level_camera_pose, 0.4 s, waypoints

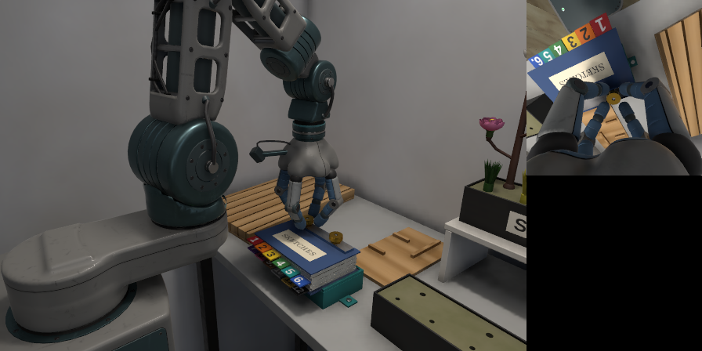R 78 365 712, 0 100 0, 55 0 83, 31, tips 0 -25 157, 25 0 157, 0 25 157, -25 0 157. Base. Camera 471, -1 37 93, 100 2 0
R519591428500600500555500583031t500500500i500500500m500500500r500500500 B500500500

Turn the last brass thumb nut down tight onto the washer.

R519591428500600500465500594031t500499499
